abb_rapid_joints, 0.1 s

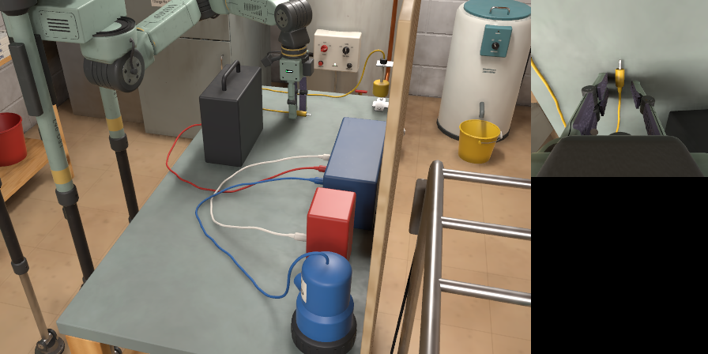R joints -78 101 81 114 77 92 147, 647 150 19, 3 0 -100, -7 -100 0, 38. Torso joints 599. Base. Camera 943 -1127 694, -24 79 -56, 96 27 -2
MoveAbsJ [-78.3,101.0,80.7,113.7,77.2,92.3,147.1], vmax, fine, tool0;
g_MoveTo 38.1;
Set_torso [599.1];
Set_base [0.0,0.0,0.0];

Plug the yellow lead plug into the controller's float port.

g_MoveTo 0.1;
Set_base [-0.1,-0.1,0.0];
